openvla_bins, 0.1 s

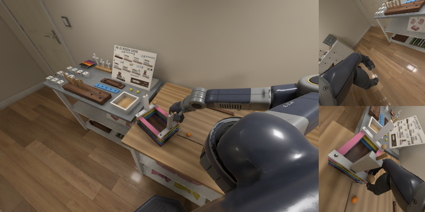R 101 75 665, 19 69 70, -68 -42 60, 27, tips 14 28 124, 25 67 125, 7 73 125, -10 41 58, -22 40 53. L -538 291 274, 0 69 72, 70 52 -49, 32, tips 15 -23 124, 23 -70 125, 7 -70 125, -10 -40 66, -22 -39 59. Base. Head -34 46. Camera 651, 0 -69 -72

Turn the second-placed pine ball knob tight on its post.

128 128 128 128 128 128 71 128 128 128 128 128 128 128 127 128 128 128 128 128 128 128 128 128 128 128 128 128 86 128 128 128 128 128 128 128 128 128 128 128 128 128 128 128 128 128 128 128 128
